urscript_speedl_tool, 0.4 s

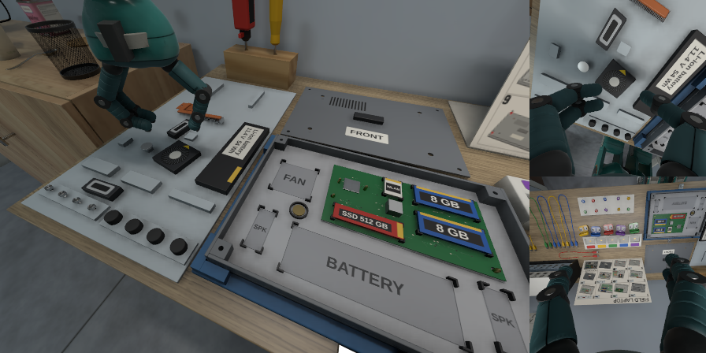R 468 -249 49, 0 100 0, -93 0 37, 126, tips 0 -75 146, 12 74 147, -12 74 147. L -147 172 255, -3 100 0, 100 3 6, 48, tips 0 39 139, 12 -27 131, -12 -26 131. Base. Head 22 49. Camera 236, 0 75 66, 100 0 0

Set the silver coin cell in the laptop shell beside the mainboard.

speedl(in_tool([0.000, 0.000, 0.000, 0.00, 0.00, 0.00]), a=5) # right
rq_move(0) # right
set_thumb([0.000, 0.000, 0.000]) # right
set_index([0.000, 0.000, 0.000]) # right
set_middle([0.000, 0.000, 0.000]) # right
speedl(in_tool([0.047, -0.138, 0.078, 0.02, -0.01, -0.17]), a=5) # left
rq_move(196) # left
set_thumb([0.000, -0.027, -0.009]) # left
set_index([0.000, 0.007, 0.001]) # left
set_middle([0.000, 0.003, 0.001]) # left
set_base([0.000, 0.000, 0.000])
set_head([0.00, 0.00])
